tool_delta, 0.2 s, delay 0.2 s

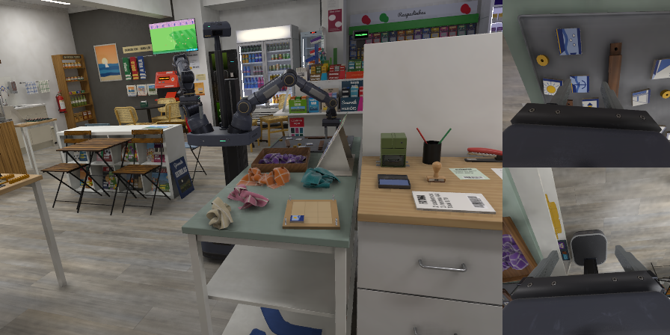R -364 270 2018, 0 100 0, -95 0 32, 110. L 488 499 2244, -1 100 0, -91 -1 41, 57. Base. Camera 576, -2 28 96, 100 8 0

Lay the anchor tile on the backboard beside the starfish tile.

R500500500 L473483520501500487500 B500500500
